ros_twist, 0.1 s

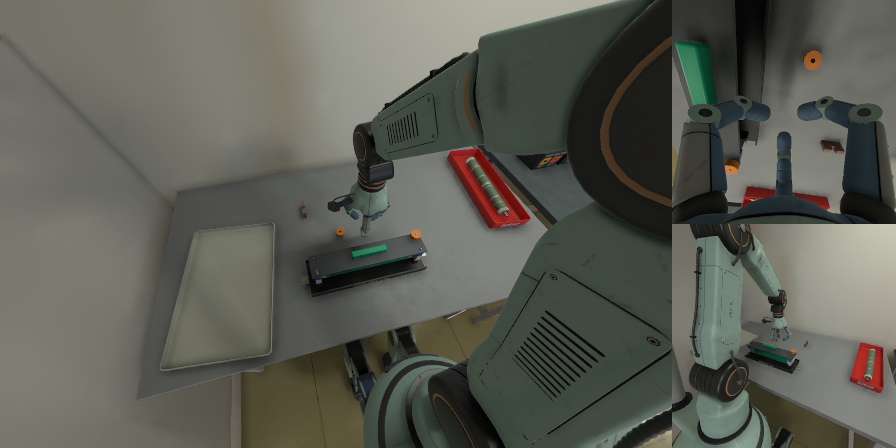R 364 37 91, 0 0 -100, 94 -33 0, 34, tips 0 -25 132, 22 12 133, -22 13 133. Base. Head -14 56. Camera 51 193 591, 54 -14 -83, -24 -97 0

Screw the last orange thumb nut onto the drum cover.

twist: {linear: {x: 0.067, y: 0.120, z: -0.085}, angular: {x: 0.00, y: -0.07, z: 1.77}}
gripper: {position: 0.034}
thumb: {thumb_x: 0.000, thumb_y: 0.000, thumb_z: 0.000}
index: {index_x: 0.000, index_y: 0.000, index_z: 0.000}
middle: {middle_x: 0.000, middle_y: 0.000, middle_z: 0.000}
cmd_vel: {linear: {x: 0.000, y: 0.000}, angular: {z: 0.00}}
head: {pan: 0.00, tilt: 0.00}
